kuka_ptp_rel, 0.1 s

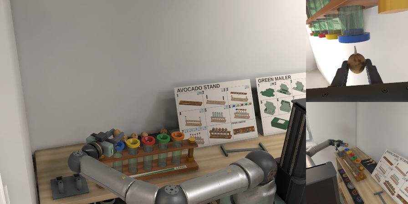R joints -18 89 -90 73 -1 85 89, 478 -335 222, -77 -64 0, 64 -77 0, 35. Torso joints 459. Base. Camera 765 865 985, -30 -84 -45, -95 33 3

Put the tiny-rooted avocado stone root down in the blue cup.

PTP_REL {A1 0.02, A2 0.65, A3 0.08, A4 -0.01, A5 0.22, A6 0.03, A7 0.90}
GRIP(30.8)
